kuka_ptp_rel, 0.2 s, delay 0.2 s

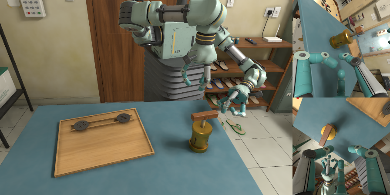R joints 122 30 -107 79 -103 117 12, 545 -201 1057, 1 0 -100, -99 11 -1, 44, tips 0 -30 147, 26 15 146, -26 15 147. L joints 53 27 -52 101 -116 51 -31, 565 -54 908, 32 -88 -34, 12 -32 94, 9, tips 0 0 146, 16 -9 108, -16 -10 109. Torso joints 266. Base. Camera 1060 -595 1402, -78 30 -55, 35 94 1

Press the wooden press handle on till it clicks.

R: PTP_REL {A1 0.01, A2 0.06, A3 0.03, A4 0.17, A5 0.02, A6 -0.01, A7 0.12}
R: GRIP(44.5)
L: PTP_REL {A1 0.07, A2 -0.02, A3 0.01, A4 -0.17, A5 0.17, A6 0.02, A7 -0.17}
L: GRIP(9.7)
